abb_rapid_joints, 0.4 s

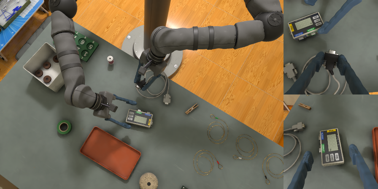R joints 71 16 -76 44 -87 76 -95, 697 -9 59, 3 71 -71, 100 -4 0, 88. L joints 84 30 -98 109 -143 76 -149, 558 16 87, 41 -24 -88, -57 -82 -4, 31. Camera 826 69 989, -24 -5 -97, -19 98 0
T_ROB_R: MoveAbsJ [71.2,15.7,-76.1,44.3,-86.9,75.5,-94.6], vmax, fine, tool0;
T_ROB_R: g_MoveTo 87.7;
T_ROB_L: MoveAbsJ [84.4,29.7,-97.9,109.3,-143.3,75.8,-148.5], vmax, fine, tool0;
T_ROB_L: g_MoveTo 31.5;

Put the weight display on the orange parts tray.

T_ROB_R: MoveAbsJ [69.0,13.1,-75.9,38.7,-86.1,74.9,-98.9], vmax, fine, tool0;
T_ROB_L: g_MoveTo 21.5;
